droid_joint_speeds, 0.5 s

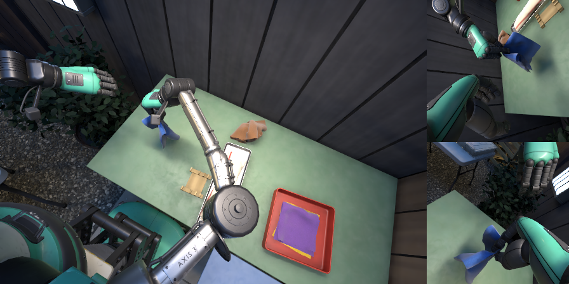R joints 81 29 -78 83 102 -66 -44, 497 13 964, -1 -1 -100, -4 100 -1, 0, tips 6 40 123, 18 48 125, 7 45 63, -10 43 56, -22 42 51. L joints 50 71 -42 131 63 -61 -15, 468 196 1028, 43 23 -87, -47 88 0, 52, tips 15 -13 125, 21 -80 125, 4 -81 125, -12 -81 122, -27 -82 109. Torso joints 286. Base. Camera 238 -305 1560, 41 15 -90, 45 -89 5

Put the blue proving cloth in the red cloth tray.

[-0.01, 0.47, 0.03, 0.49, -0.12, 0.12, 0.42, 1.00, 0.000, 0.000, 0.000, 0.000, 0.000, 0.000, 0.000, 0.000, 0.000, 0.000, 0.000, 0.000, 0.000, 0.000, 0.000, 0.00, 0.00, 0.00, 0.00, 0.00, 0.01, 0.00, 0.46, 0.000, 0.000, 0.000, 0.000, 0.000, 0.000, 0.000, 0.000, 0.000, 0.000, 0.000, 0.000, 0.000, 0.000, 0.000, 0.001, 0.000, 0.000, 0.000]
